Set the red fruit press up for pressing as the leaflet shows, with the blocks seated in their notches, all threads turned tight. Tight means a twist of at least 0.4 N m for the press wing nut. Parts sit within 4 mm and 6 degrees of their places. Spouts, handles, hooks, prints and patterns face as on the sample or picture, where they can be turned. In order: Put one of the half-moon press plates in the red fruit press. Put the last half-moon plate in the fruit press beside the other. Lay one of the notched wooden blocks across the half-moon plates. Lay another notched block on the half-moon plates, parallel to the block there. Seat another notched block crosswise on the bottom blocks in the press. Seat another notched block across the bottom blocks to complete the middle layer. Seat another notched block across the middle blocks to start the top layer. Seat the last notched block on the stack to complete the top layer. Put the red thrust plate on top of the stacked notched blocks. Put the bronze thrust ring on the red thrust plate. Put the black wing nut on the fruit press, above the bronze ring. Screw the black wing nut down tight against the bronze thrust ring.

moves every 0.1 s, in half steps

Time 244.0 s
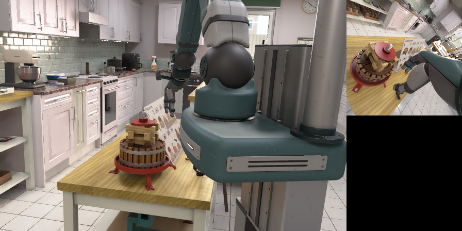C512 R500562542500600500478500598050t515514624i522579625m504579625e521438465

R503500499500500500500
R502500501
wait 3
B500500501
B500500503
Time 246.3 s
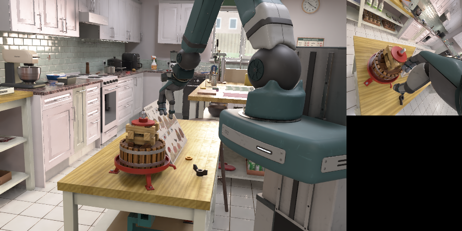C512 R496562532500600500451500587050t515514624i522579625m504579625e539438464

B458497578
B456497580
B455496581
B454496584
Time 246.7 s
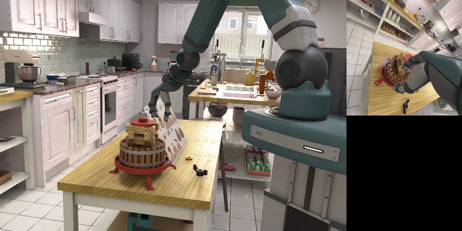C512 R491562520500600500432500573050t515514624i522579625m504579625e549438464

B454496583
B454496582
B455496581
B456496578
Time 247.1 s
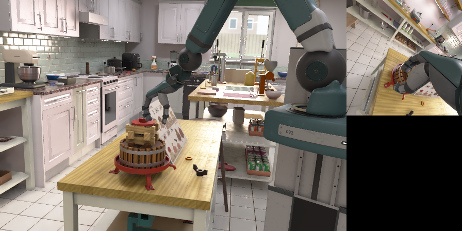C512 R488562508500600500416500554050t515514624i522579625m504579625e558438468

B458497574
B461497569
B464497565
B467497560
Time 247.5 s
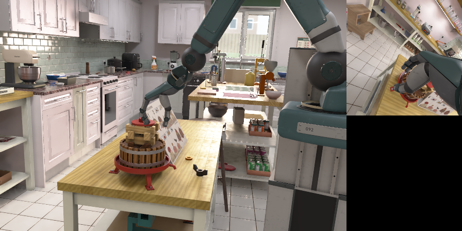C512 R489562497500600500406500535050t515514624i522579625m504579625e566438473

B471498552
R500500500 B475498544
B479498538
R498500500 B483499531
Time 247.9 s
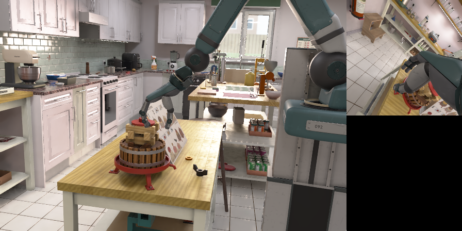C512 R491562490500600500402500521050t515514624i522579625m504579625e570438477

B488499522
R500500500 B492499514
R500500500
B495499502
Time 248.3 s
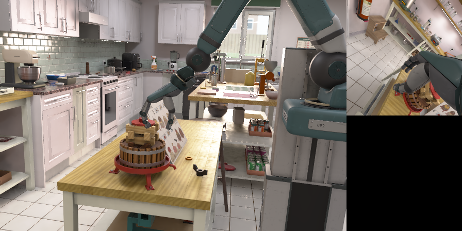C512 R491562489500600500401500517050t515514624i522579625m504579625e571438479

B488499502
B479499501
B471499497
B463499494
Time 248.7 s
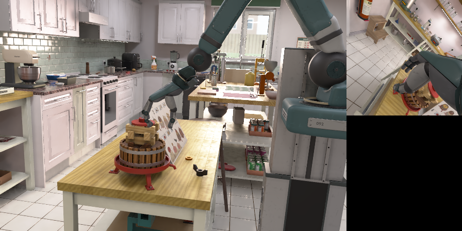C512 R493562495500600500401500515050t515514624i522579625m504579625e573438486

B456500493
B449500493
B443500493
B438501494
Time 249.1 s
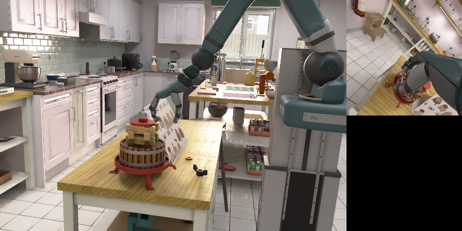C512 R498562515500600500401500515050t515514624i522579625m504579625e578438506

B434501494
B431501495
B429501497
B428501497
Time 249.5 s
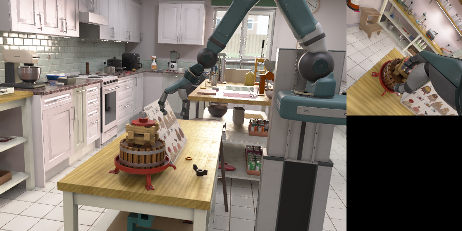C512 R504562544500600500401500516050t515514624i522579625m504579625e584438535

B427501498
B428501498
B431501499
B434501500
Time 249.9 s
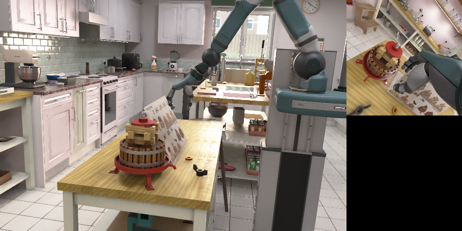C512 R511562571500600500401500516050t515514624i522579625m504579625e591438565

B437501500
B442501501
B448501502
B454501502
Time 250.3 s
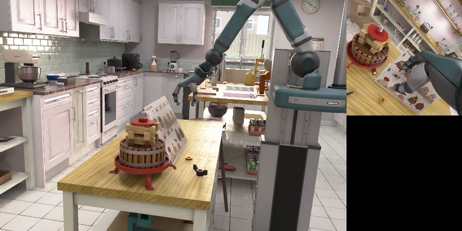C512 R517562597500600500401500517050t515514624i522579625m504579625e597438589

B461501502
B469501502
B477501503
B485501502
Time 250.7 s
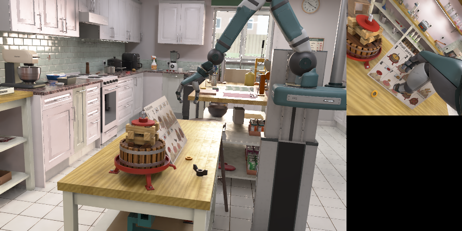C512 R521562613500600500401500517050t515514624i522579625m504579625e601438603

B493501502
hold
hold
hold
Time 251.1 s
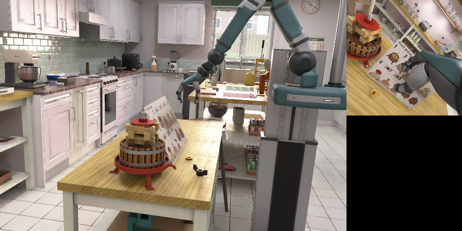C512 R521562613500600500401500516050t515514624i522579625m504579625e601438604

hold
B500500500
hold
hold
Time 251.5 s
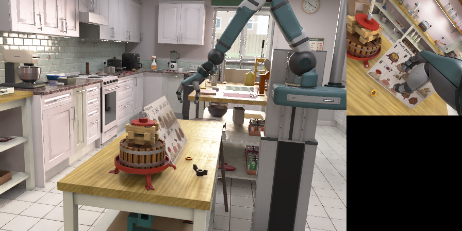C512 R521562614500600500401500516050t515514624i522579625m504579625e601438604

hold
R500510500t500497500i500503500m500503500
R502524500
R504544500m500502500
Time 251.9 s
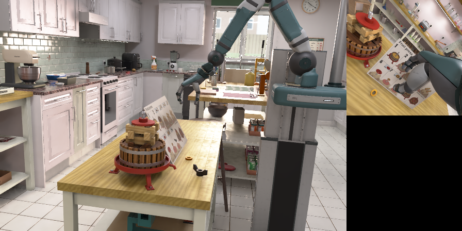C512 R521564613500600500401500516053t515513624i522581625m504581625e599439604

R504562502t500499500
R504582502
R506596503
R508606503500502500500
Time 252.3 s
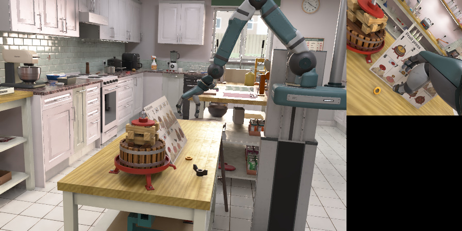C512 R522581614500600500401500516055t515512624i522582625m504582625e587448607

R508610503
R508608503
R508602503
R508588503
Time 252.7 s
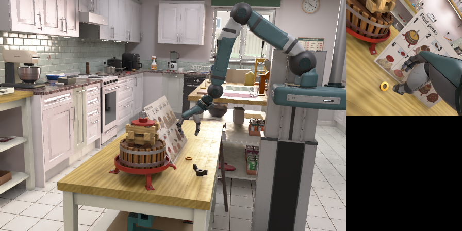C512 R524604614501600500401501517055t515512624i522582625m504582625e572465610

R506570501
R504550500
R502532500
R502516500
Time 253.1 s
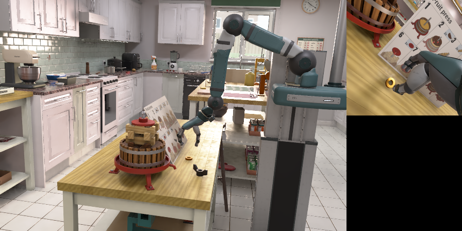C512 R524615615501600500401500517055t515512624i522582625m504582625e567476611

hold
hold
hold
hold
R500510502
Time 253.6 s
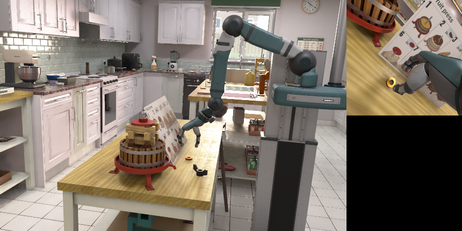C512 R525616615500600500401500517055t515512624i522582625m504582625e566476611

R500524502500502500500
R500540500
R500552500
R500552500500500502500
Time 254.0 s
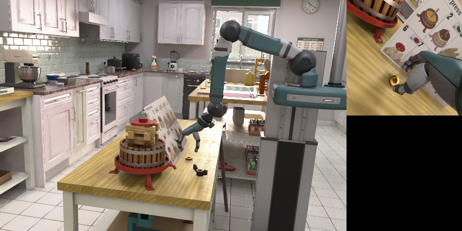C512 R525624615500600500402500518055t515512624i522582625m504582625e563483612

R502542500
R502528500
R500514500
R500506500
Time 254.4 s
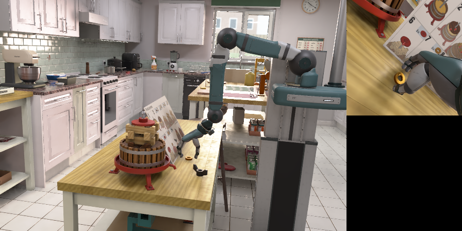C512 R525630615500600500402500518055t515512624i522582625m504582625e561490612

hold
R500500500
hold
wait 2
R500504500
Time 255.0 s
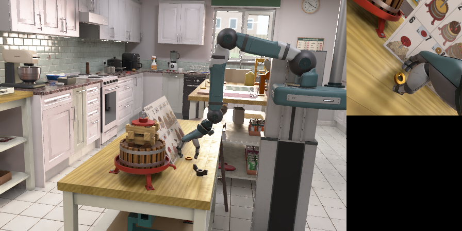C512 R525631615500600500402500518055t515512624i522582625m504582625e561490612

R502508500
R502510500500500498500
hold
R500502500
hold
Ri499500500
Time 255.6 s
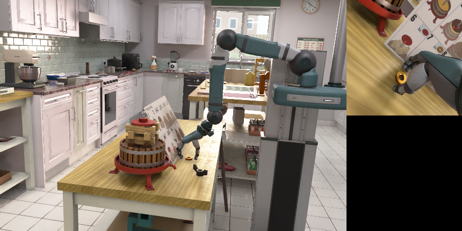C512 R525632615500600500402500518055t515512624i521582625m504582625e561492612

hold
Rt500512500i500488500m500488500
Ri500488500
Rt500512500i500488500m500488500
Rt500510500i500495500
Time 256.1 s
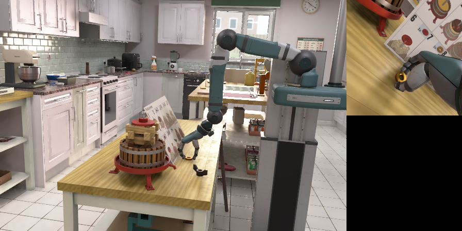C512 R525632615500600500402500518035t515520625i521571625m504570625e561491612

Rt500504500i500495500m500495500
Rt500505499i500496500
Rt501514496i500491497m500496498
Rt503530490i499483494m500492496
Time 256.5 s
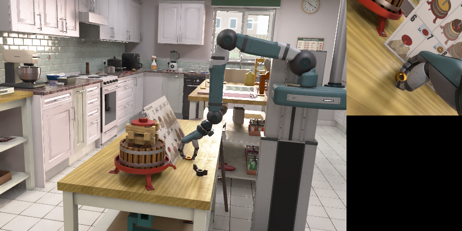C512 R525632615501600500402501518029t515523625i521568625m504567625e561491612

Rt504538484i499477491m500488495
Rt504538484i499477491
Rt504538484i499475491m501486495
hold
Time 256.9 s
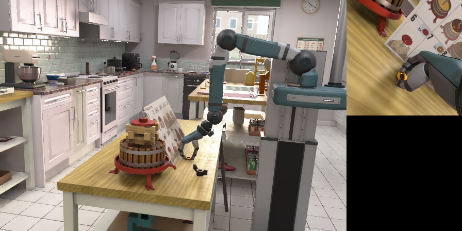C512 R525632615500600500402500518025t515527624i523566625m504567625e561492612

Rt503534486i497478492m501486495
Rt503529489i496482493m501489496
Rt503524492i497486495m501491497
Rt502520495i499488497m501492498
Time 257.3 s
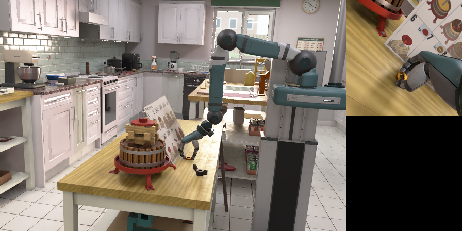C512 R525632615500600500402500518026t515526624i521566625m504568625e561492612

R500500500t502517495i499489497m501493498
R500496500t501516496i499490498
R500488500t501515496i499491498
R500476500t501518495i499489496m501492497
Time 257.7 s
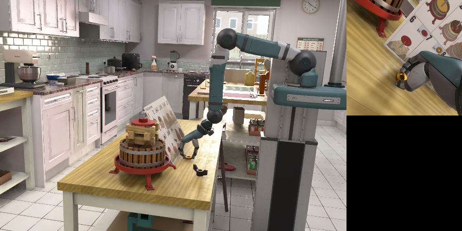C512 R525630615500600500402501518027t515525624i522567625m504568625e561490612

R498462498t502522494i498486496m501491497
R493448493500498500500t502523493i498485495m501490497
R485436483500494500500t503527491i498483494m501489496
R474428472500492500500
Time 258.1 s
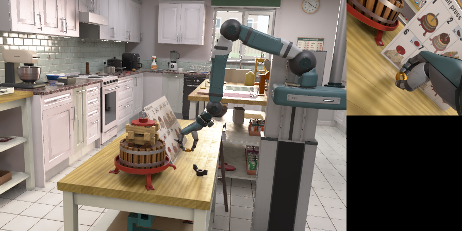C512 R523619612500600500401500515026t515526624i521566625m504567625e564481610

R465424461500490500500t502526491
R456424452500488500500i499484495
R449424443500486500500
R445424439500486500500
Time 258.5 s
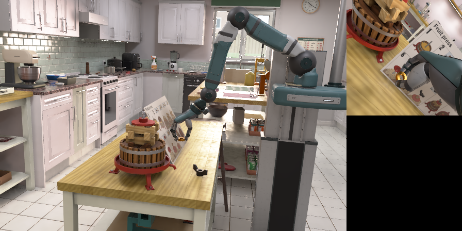C512 R514605604500600500400500508026t515526624i521566625m504567625e570468603

R443424437500486500500t502524492i499485495m501490496
R443424437500488500500
R444424435500488500500t501523493i499486495
R444426435500488500500t501522493
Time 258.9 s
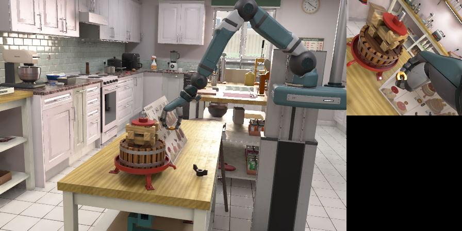C512 R501587589500600500400500497026t515525624i521566625m504567625e575460596

R444426435500488500500i499486496m501491497
R443424437500490500500
R443424437500490500500t502525492i499485495m501490496
R444424435500490502500
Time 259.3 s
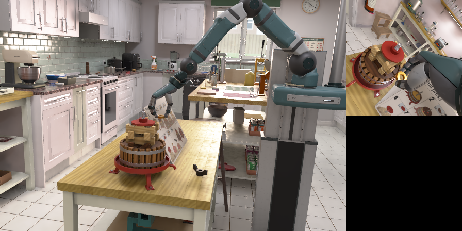C512 R489571576501600500401501488026t515525624i521566625m504567625e579456591

R445426437500490502500t501524492
R445430439500492500500
R451444443500492500500
R458464450500494500500
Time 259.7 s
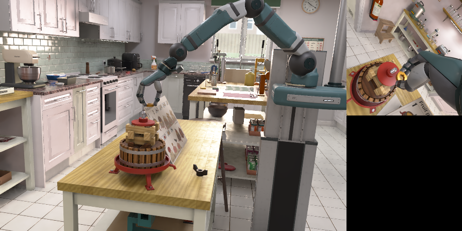C512 R478558564501600500402501482026t514525624i521566625m504567625e579457586

R467484461500496502500
R476500474500496502500
R485512483
R493520491t502525492
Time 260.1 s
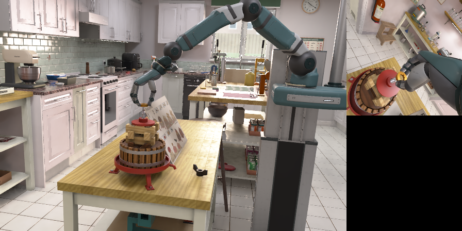C512 R473558559500600500402500480026t514525624i521566625m504567625e576461584

R498518496
hold
hold
hold
hold
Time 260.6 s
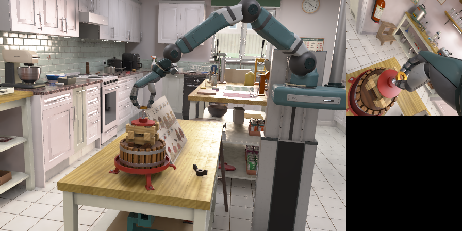C512 R473560558500600500402500480026t514525624i521566625m504567625e575462583

hold
R502502500498502500500
R502506500498504500500
R502510500498504500500
R500512500498504500500
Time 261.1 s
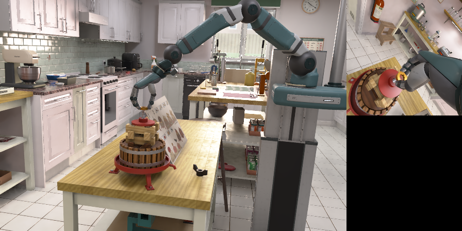C512 R473561558500600499402500482026t514525624i521566625m504567625e575462583

R500512500
R500510500
R500510500
R500510500
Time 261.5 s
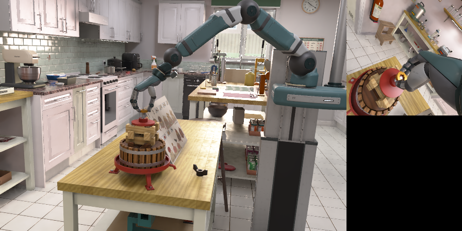C512 R473564558500600498402500483026t514525624i521566625m504567625e574464583

R500512500
R500512500
R500512500
R500510500
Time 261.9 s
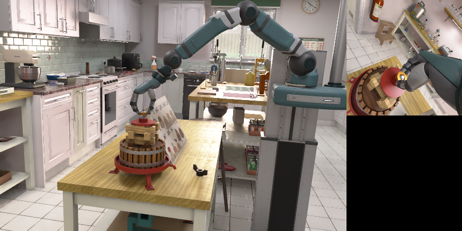C512 R473566558500600498402500483026t514525624i521566625m504567625e573465583

R500510500
R500510500
R502512500
R502512500
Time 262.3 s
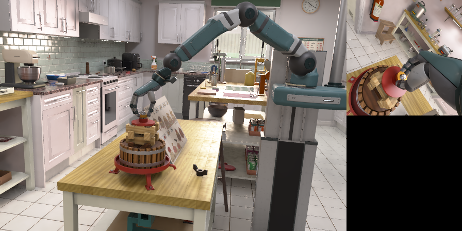C512 R473569558500600498402500483026t514525624i521566625m504567625e572466583

R500510500
R500508500
R500508500
Rt503526492i499485495m501489496
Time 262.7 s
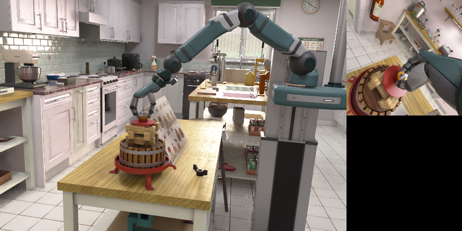C512 R473570558500600498402499483026t514525624i521566625m504567625e572467583

Ri499484495
Rt503527491
hold
R500500500500500500500
hold
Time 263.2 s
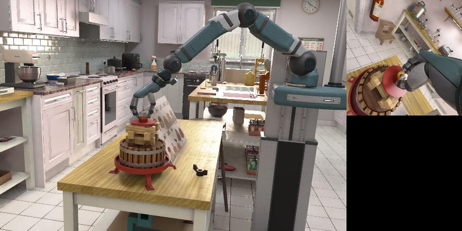C512 R473570558500600498402499483026t515525624i521566625m504567625e572467583

hold
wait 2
Rt501515497i500491498m501494498
Rt500501500i500499500m500499500
Rt500498500i500502500m500502500
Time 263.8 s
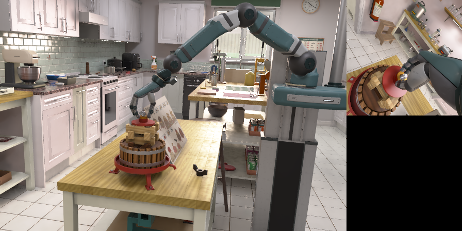C512 R473570558500600498402499483028t515524624i521566625m504568625e572467583

Rt500497500i499504500m500504500
Rt500492500i499510500m500509500
Rt500491500i500511500m500511500
Rt500494500i500507500m500507500
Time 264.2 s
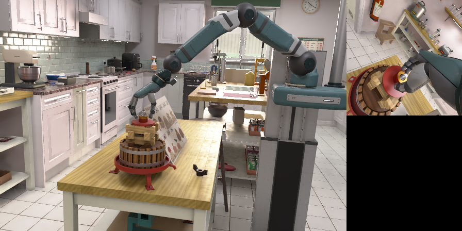C512 R473570558500600498402500483046t515516624i521577625m503578625e572467583

hold
Rm501499500
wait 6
R502498500
R504490500
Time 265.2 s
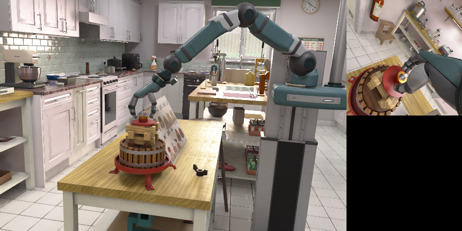C512 R473570558500600498402499483048t515515624i521578625m504578625e572467583

R506476501
R516464501500498500500
R532458503502496500500
R554460505504494500500
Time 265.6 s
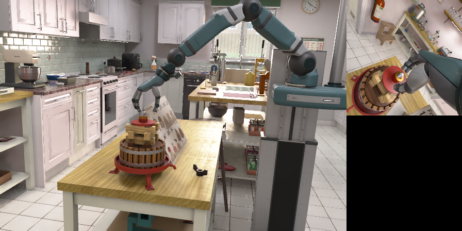C512 R478562559499600499402499481048t515515624i521578625m504578625e576461584

R574464509506490501500
R589474510508488501500
R595490510508488501500
R595512510506488501500
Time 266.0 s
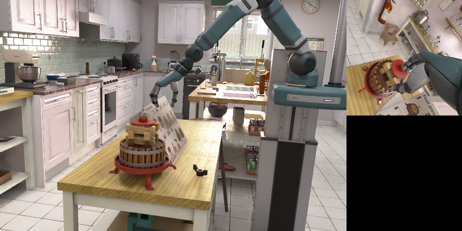C512 R497558561498600504404499473048t515515624i521578625m504578625e587448585

R587534510506490501500
R576556509506490501500
R564578508506490501500
R558592505504492500500
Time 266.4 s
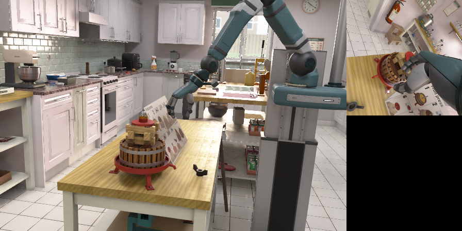C512 R512572563496600508406499466048t515515624i521578625m504578625e590446585

R556600505504494500500
R554602505504492500500
R552602505504492500500
R552600507504492500500
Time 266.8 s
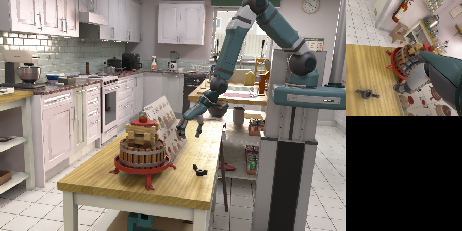C512 R524593565495599511408500461048t515515624i521578625m504578625e581456582

R552598507504494500500
R548590504504494500500
R540576504502494500500
R530558503502496500500
